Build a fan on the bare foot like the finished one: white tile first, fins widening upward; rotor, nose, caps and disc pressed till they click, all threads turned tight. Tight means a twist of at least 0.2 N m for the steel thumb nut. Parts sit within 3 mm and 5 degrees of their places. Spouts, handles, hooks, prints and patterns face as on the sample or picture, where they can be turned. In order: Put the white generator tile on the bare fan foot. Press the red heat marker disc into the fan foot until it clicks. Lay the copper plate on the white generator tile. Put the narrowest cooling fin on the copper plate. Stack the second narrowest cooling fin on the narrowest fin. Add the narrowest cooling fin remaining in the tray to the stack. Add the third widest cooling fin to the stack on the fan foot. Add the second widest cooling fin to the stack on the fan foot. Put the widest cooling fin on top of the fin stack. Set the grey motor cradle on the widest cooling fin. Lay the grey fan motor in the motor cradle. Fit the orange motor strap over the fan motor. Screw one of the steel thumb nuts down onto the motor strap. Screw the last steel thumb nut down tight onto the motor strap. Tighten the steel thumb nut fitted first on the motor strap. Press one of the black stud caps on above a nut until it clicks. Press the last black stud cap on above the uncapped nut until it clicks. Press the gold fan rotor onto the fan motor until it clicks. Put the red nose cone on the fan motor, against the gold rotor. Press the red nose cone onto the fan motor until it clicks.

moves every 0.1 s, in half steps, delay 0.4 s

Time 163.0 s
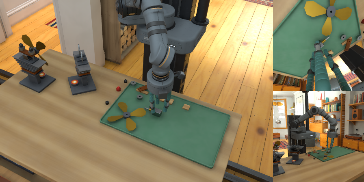C542 R530709459506599514408499540042e513604496

hold
hold
hold
R500506500
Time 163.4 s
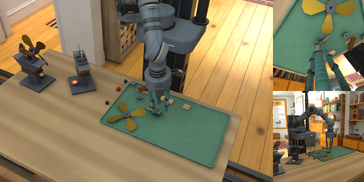C542 R531709460512599507411508545042e510602501

R500510500
R500512500500500498500
R500512500
R500510500
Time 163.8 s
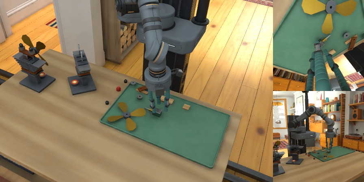C542 R531710460512599507411508545042e510602501

R500510500
R500512500
R500512500
R500510500
